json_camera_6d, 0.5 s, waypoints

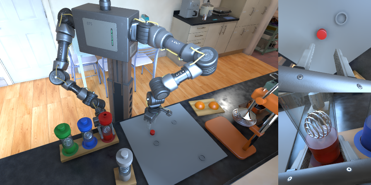R -182 245 924, 38 83 -42, -90 24 -35, 56. L 70 183 924, -5 76 65, -57 51 -64, 44. Base. Camera 835, 5 -76 -65
{"right": {"position": [-0.182, 0.245, 0.924], "rotation": [0.193, -0.510, -0.838, -0.905, 0.238, -0.353], "gripper": 0.056}, "left": {"position": [0.070, 0.183, 0.924], "rotation": [0.820, 0.404, -0.406, -0.570, 0.512, -0.642], "gripper": 0.044}, "base": [0.000, 0.000, 0.000]}

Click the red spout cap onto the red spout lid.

{"right": {"position": [-0.182, 0.245, 0.923], "rotation": [0.193, -0.510, -0.838, -0.905, 0.238, -0.353], "gripper": 0.046}, "left": {"position": [0.083, 0.227, 0.964], "rotation": [0.879, 0.342, -0.332, -0.474, 0.554, -0.684], "gripper": 0.044}, "base": [0.000, 0.000, 0.000]}
